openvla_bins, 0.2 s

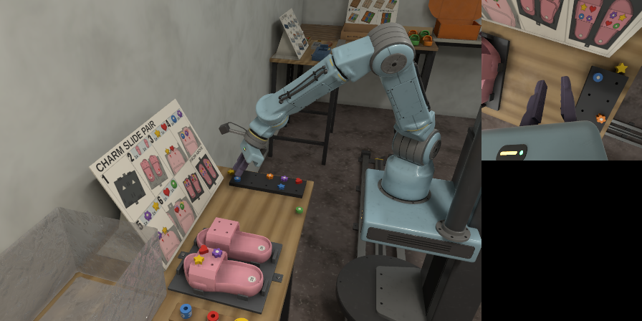R -10 20 1094, -51 80 33, -19 -48 86, 24. Base. Camera 673, 0 -86 -50

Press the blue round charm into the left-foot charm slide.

133 120 163 129 128 131 85 128 128 128
